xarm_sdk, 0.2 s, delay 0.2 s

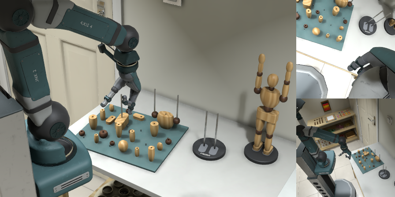R 298 15 350, -57 0 -82, 82 0 -57, 72, tips 15 -12 123, 15 105 124, 6 44 79. Camera -395 -1052 1194, 51 67 -54, 80 -60 0
arm.set_servo_cartesian([298.1, 15.3, 349.7, -145.1, 0.0, 89.9])
arm.set_gripper_position(637)
arm.move_thumb(15.2, -12.2, 123.0)
arm.move_index(15.2, 105.3, 123.7)
arm.move_middle(6.2, 44.3, 79.1)

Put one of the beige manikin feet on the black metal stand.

arm.set_servo_cartesian([306.4, 18.9, 349.2, -145.4, -0.1, 90.4])
arm.set_gripper_position(597)
arm.move_thumb(15.1, -6.6, 124.0)
arm.move_index(15.1, 97.0, 124.9)
arm.move_middle(6.1, 43.5, 74.0)
